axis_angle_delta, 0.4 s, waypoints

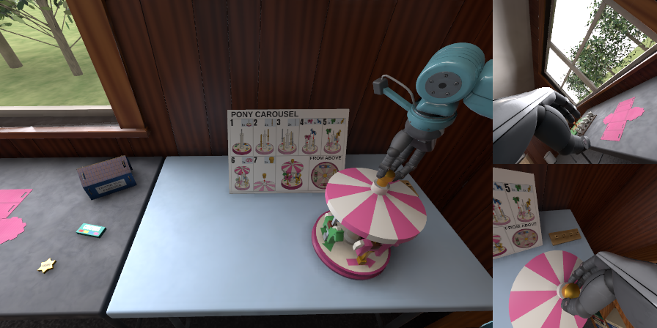R 357 -452 298, -2 41 -91, 4 -91 -41, 27, tips 14 25 124, 22 67 126, 4 68 125. L 388 484 256, 57 31 -76, -67 -36 -65, 38, tips 15 -20 125, 21 -74 126, 4 -74 126. Base. Head -22 41. Camera 136 -31 642, 70 -28 -66, -37 -93 0

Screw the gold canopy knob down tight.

right position: -0.1 0.0 0.0; rotation: 0.00 0.00 -1.00 45.1; gripper: 1.3; thumb: 0.2 1.3 -0.3; index: -0.1 -0.8 -0.3; middle: 0.1 -0.5 -0.2
left thumb: 0.0 0.0 0.0; index: 0.0 0.0 0.0; middle: 0.0 0.0 0.0
base: 0.0 0.0 0.0
